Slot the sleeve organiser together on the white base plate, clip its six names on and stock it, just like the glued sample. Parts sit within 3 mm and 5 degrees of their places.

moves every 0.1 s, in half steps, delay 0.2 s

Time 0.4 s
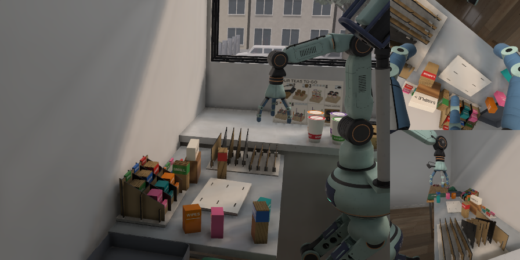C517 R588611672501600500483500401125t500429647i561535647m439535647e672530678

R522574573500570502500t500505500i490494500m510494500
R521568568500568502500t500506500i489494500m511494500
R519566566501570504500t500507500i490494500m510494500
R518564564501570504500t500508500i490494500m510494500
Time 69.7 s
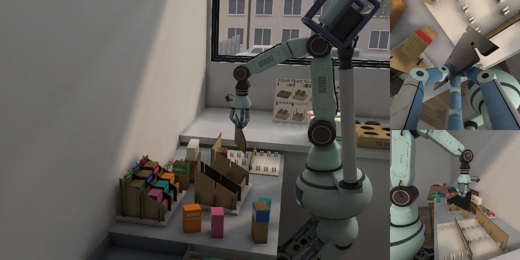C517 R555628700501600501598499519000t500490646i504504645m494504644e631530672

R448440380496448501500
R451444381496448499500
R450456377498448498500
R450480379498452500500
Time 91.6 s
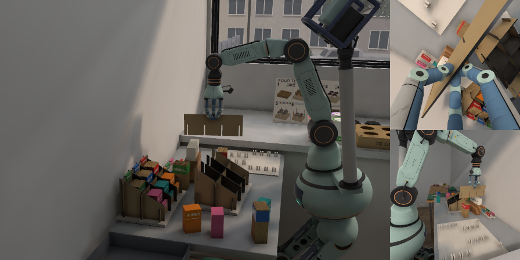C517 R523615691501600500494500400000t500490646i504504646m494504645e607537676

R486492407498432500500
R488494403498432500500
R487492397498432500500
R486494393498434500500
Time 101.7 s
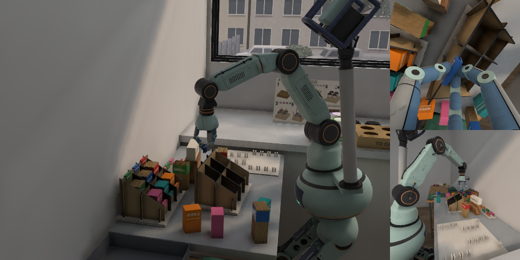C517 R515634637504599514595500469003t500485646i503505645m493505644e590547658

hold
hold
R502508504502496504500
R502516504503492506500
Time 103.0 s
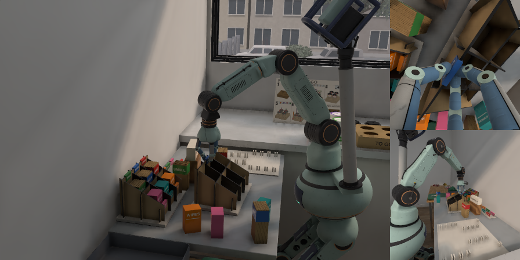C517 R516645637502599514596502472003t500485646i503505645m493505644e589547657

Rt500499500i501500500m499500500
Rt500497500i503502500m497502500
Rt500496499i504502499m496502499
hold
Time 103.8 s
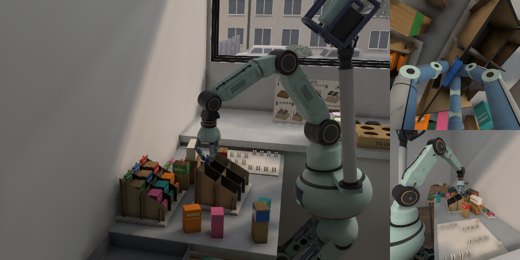C517 R516645637502599514596502472014t500480645i508508645m488507644e589547657

R489462524500526502500t500499501i506501501
R480468547499548506500
R473480560497562508500i502500500m498501501
R474492562497568508500
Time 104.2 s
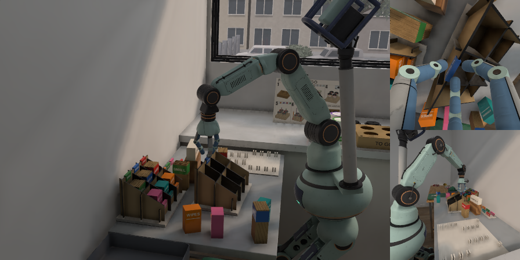C517 R515638640502599514592503460026t500478647i518511647m482511646e590546658

R475498558499566508500
R477498555499566508500
R478498551499566508500
R478498549499566506500
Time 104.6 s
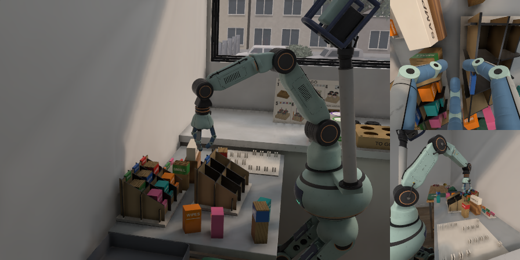C517 R509636653502599511561508421028t500478647i519511647m481511647e589547663

R478498549499568506500
R480498547497568506500
R480498547497568506500
R480498547499568506500
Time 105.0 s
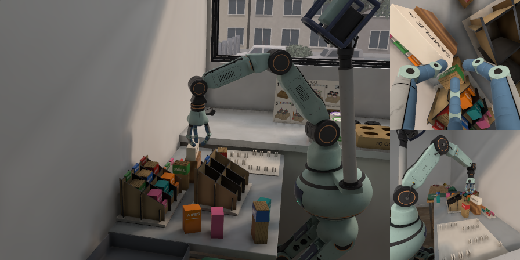C517 R504636663502600509515509401028t500478647i519511647m481511647e586548667

R479498545499566506500
R481498545499566504500
R482498547499566504500
R480498549499568504500
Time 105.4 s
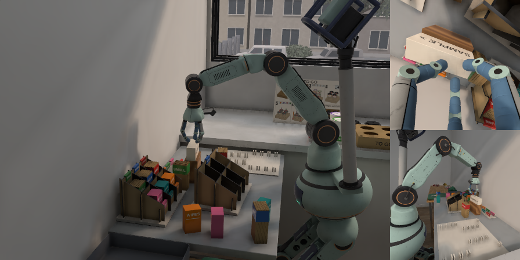C517 R500635673501600506465506407028t500478647i519511647m481511647e584550671

R480498547497568504500
R478498547497568504500
R478498549498568502500
R478498551498568502500
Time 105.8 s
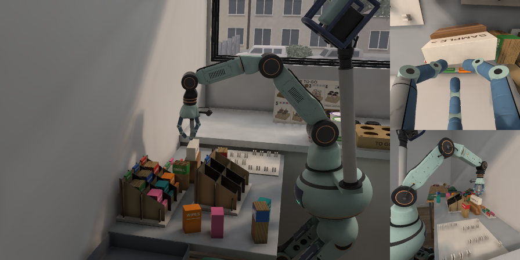C517 R496635682501600504428504431028t500478647i519511647m481511647e580553675

R477502555498566502500
R475504560498566502500
R474516562496568502500
R472532564496564502500
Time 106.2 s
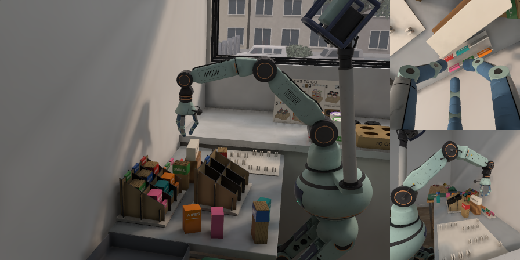C517 R491635695501600502402502481028t500478647i519511647m481511647e576558680

R474564562498544500500
R477596555500524500500
R484616534
R494620515500502502500
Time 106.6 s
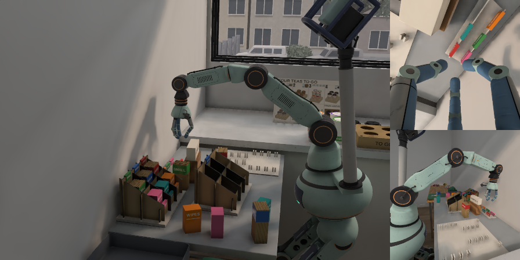C517 R485645708501600499402502521028t500478647i519511647m481511647e569567687

R498594502
R500560500
R500530498
R500510498
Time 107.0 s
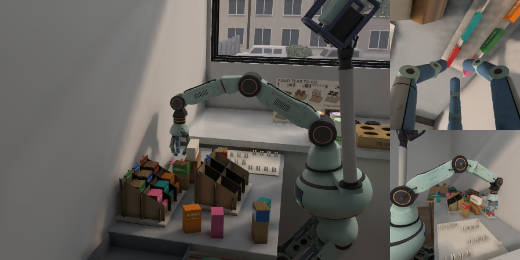C517 R484667712501600499403501523028t500478647i519511647m481511647e563576691

hold
hold
R502508500
R502520498500502500500
R502532498
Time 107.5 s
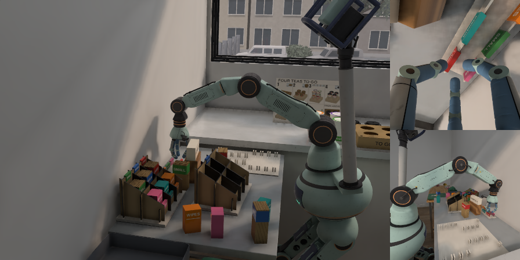C517 R484670711500600500403501523028t500478647i519511647m481511647e563577691

R502538500
R502526500
R500510500
hold
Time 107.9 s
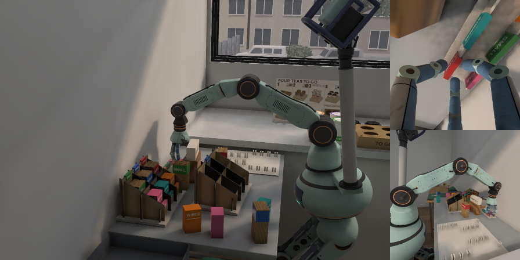C517 R484676711501600500403501524028t500478647i519511647m481511647e561579691

hold
Rt500505500i496498500m504497500
hold
Rt500505500i496498500m505497500
Rt500505500i496497500m505497500
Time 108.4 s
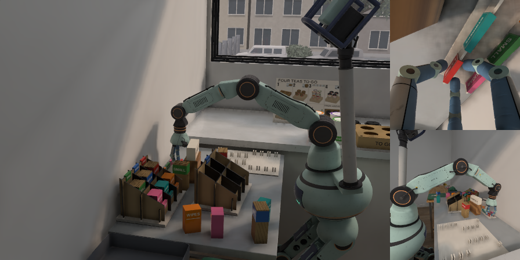C517 R484677711500600500403501524027t500479647i519511647m481511647e561580691

Rt500505500i496497500m505497500
Rt500501500i496497500m505497500
Rt500500499i495497499m501500499
Ri495497499
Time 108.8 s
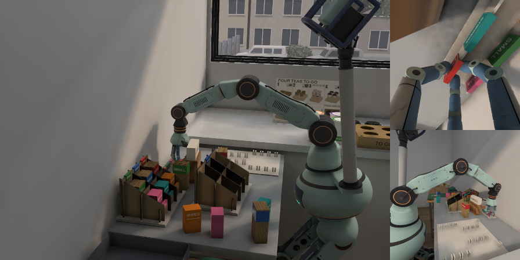C517 R484677711500600500403501524015t500485647i514508647m487508647e561580691

Rt500503499i499499499m502498499
Rt500512495i490494494m513492493
Rt500520490i481488486m523486485
Rt500525485i475483479m526483479
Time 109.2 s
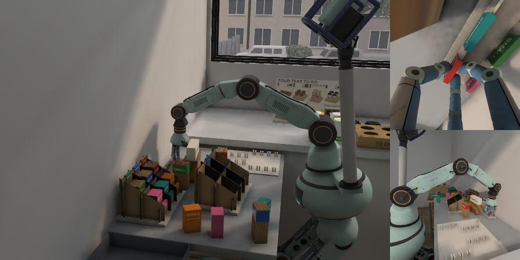C517 R484677711500600500403501524012t500484647i510507647m488507646e561580691

R500496500i479484482m520484483
R500474500t500523486i478485481m522484481
R500448500
R500418500
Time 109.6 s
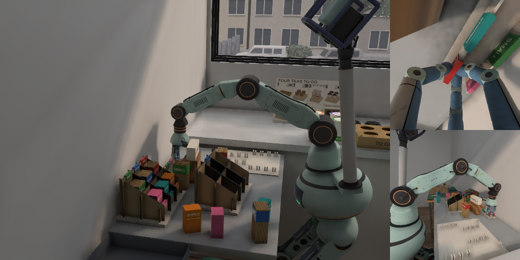C517 R484677711501600500403501524003t500486646i506506644m495506644e561580691

R500396500
R503378496500502498500
R509378489500504498500
R522390467
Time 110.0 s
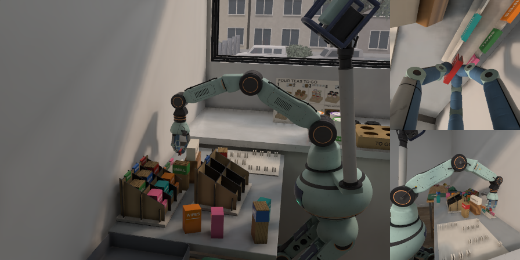C517 R484663711500600500403500524003t500486646i506506644m496506644e565573690

R537406441500502500500
R554432417500504500500
R564462403500504498500
R569486394500504498500
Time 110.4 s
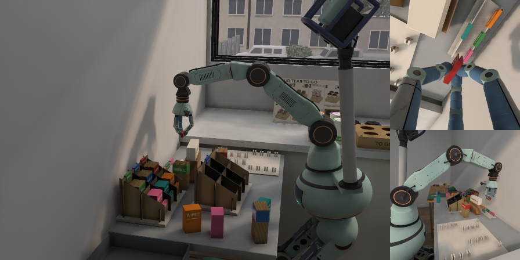C517 R488636704500600500403500526003t500486646i506506644m496506644e573562685

R569498392
R569500394500504498500
R568500397
R566502397
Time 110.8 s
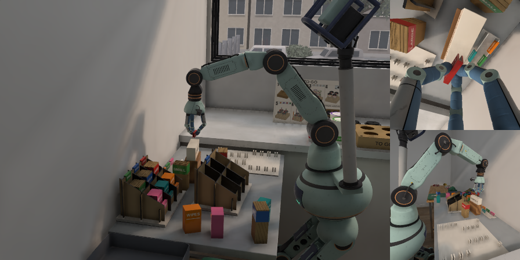C517 R503631682500600501404500528003t500486646i506506644m496506644e587548676

R562506403498502498500
R542518434
R518528469
R505522489
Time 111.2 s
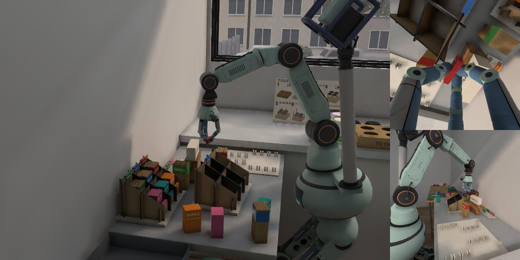C517 R516632663501600501405501530003t500486646i506506644m496506644e599540669

hold
hold
hold
R500508502502504498500
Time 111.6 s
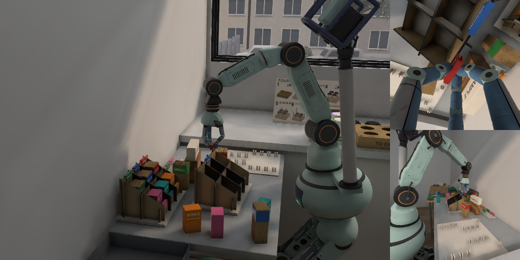C517 R520636656502600500405501531003t500486646i506506644m496506644e599540668

R500518500501506496500
R500530500501504496500
R500540500
R500534500
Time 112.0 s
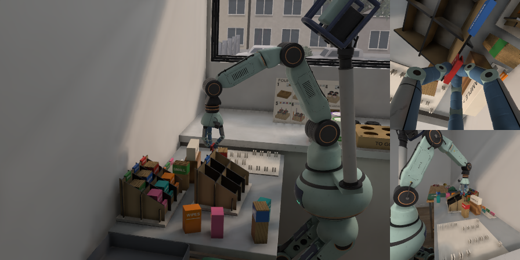C517 R520638656503600501406503533003t500486646i506506644m496506644e598541668

R500524500
hold
hold
Ri478485482
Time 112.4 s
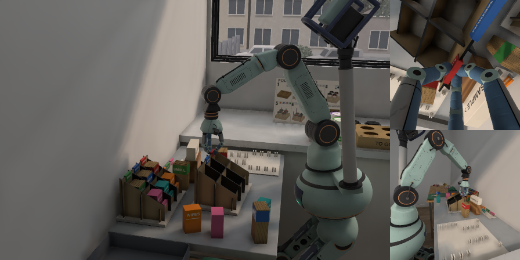C517 R520645656504600501406503534003t500486646i506506644m496506644e595543667

hold
Rt500517491i483488487m517488487
Rt500506497i494496496m506496496
Rt500499500i501500500m499500500
R500500500t500497500i502501500m497501500
Rt500496500i504502500m496502500
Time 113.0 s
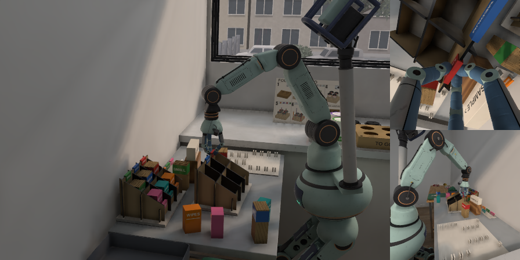C517 R520645656504600501406503534004t500486646i506506644m495506644e595543667

hold
hold
Ri504501501m495502501
R498496500t500497500i507503502m491503502
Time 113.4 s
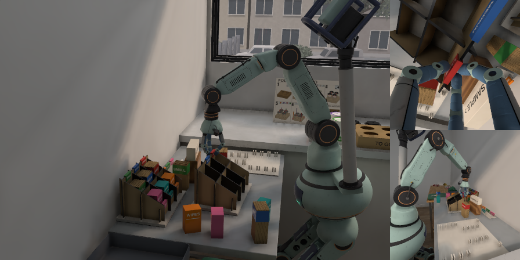C517 R520645656504600501406503534013t500481646i510508644m492508644e595543667

R500480500i507503502m491502502
R497462504t500497500i506502501
R473450524500498500500
R442448548500498502500m498501500
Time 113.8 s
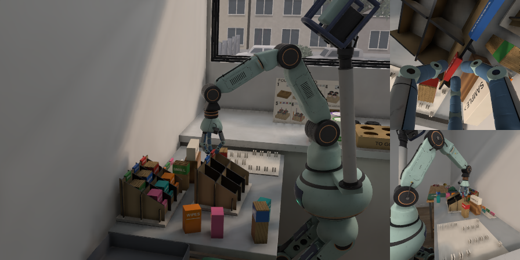C517 R520642656504600501406503534024t500479646i517511646m483510646e595542668

R414470569501496504500
R400498583501496506500
R394512588501496508500
R392516588501494508500
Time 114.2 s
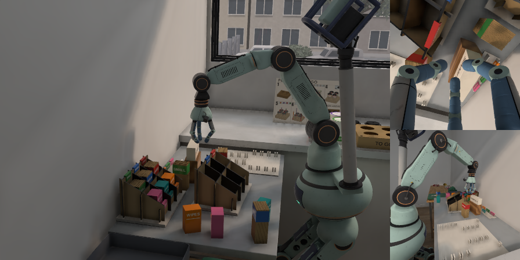C517 R506633668502600501405502531028t500478646i519511646m481511646e591545670

R392520588503494508500
R392532588503494508500
R405560579501496510500
R423588562501496510500
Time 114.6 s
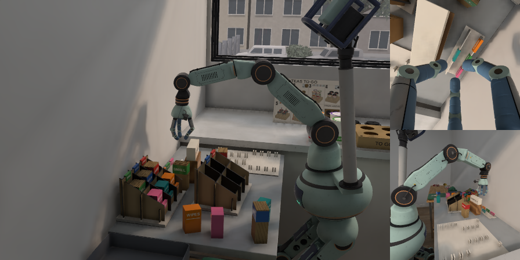C517 R483637687498600502404497528028t500478646i519511646m481511646e573560677

R449612541503496508500
R473624522503496506500
R491602505501496506500
R498570500
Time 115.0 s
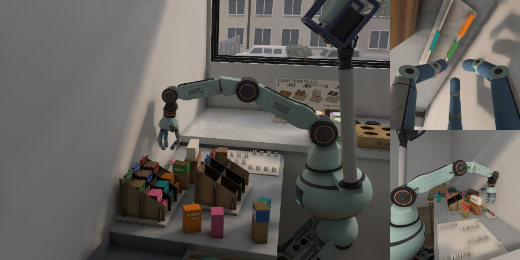C517 R470654698493600502403493525028t500478646i519511646m481511646e559581684

R502536498
R500512498
hold
R500500500
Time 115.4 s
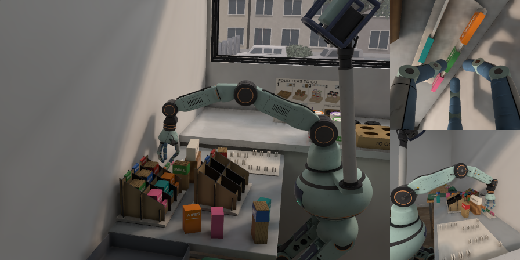C517 R468670699491600502403491523028t500478646i519511646m481511646e557585684

R500502500
R500508500500500502500
R500518500501498504500
R500530500
R502538502
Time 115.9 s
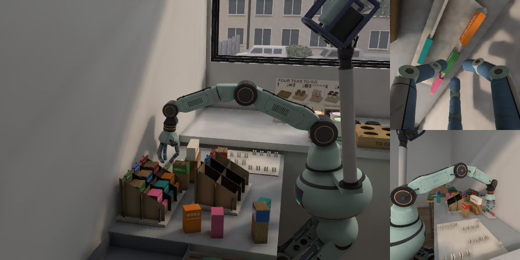C517 R468671699490599502403490523028t500478646i519511646m481511646e557585684

R500526500
R500510500
hold
hold
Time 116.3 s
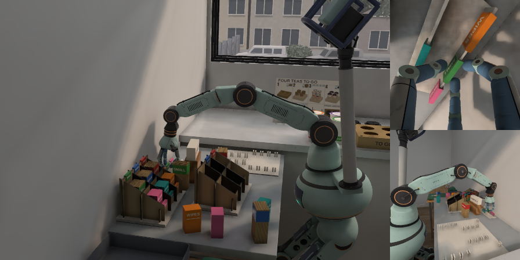C517 R468677699489599502403489523028t500478646i519511646m481511646e557586684

Rt500505500i497498500m503498500
hold
Rt500505500i497498500m503498500
Rt500505500i496498500m504498500
Rt500505500m504498500
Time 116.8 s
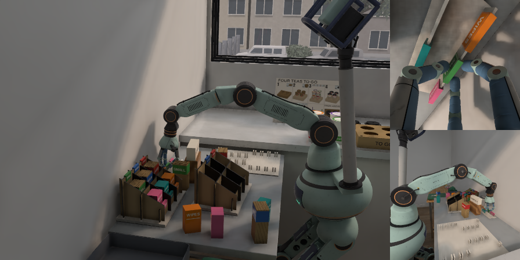C517 R468677699489599502403489523022t500482646i517510646m483510646e557586684

Rt500499500i496498500m504498500
R500500500i496498500m504498500
Ri496497500m504497500
Ri496497500m504497500
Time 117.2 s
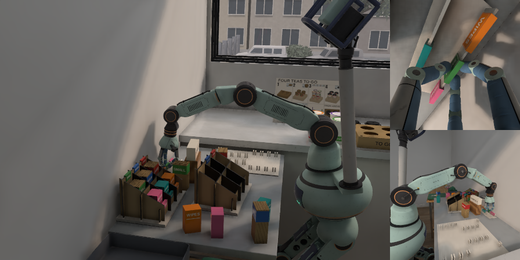C517 R469677699489599502403489523016t500484647i514509647m486508646e557586684

Rt500501500i496497500m504497500
Rt500501500i495497500m502498500
Ri495497500m499500500
Ri495496499
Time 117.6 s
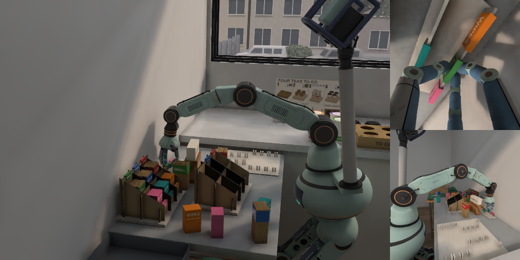C517 R468677699489599502403489523010t500482647i509506647m491506647e557586684

Rt500510495i490493492m511493493
Rt500518491i480487484m522487485
Rt500524486i475484476m528483477
R500486500i475484478m526484479
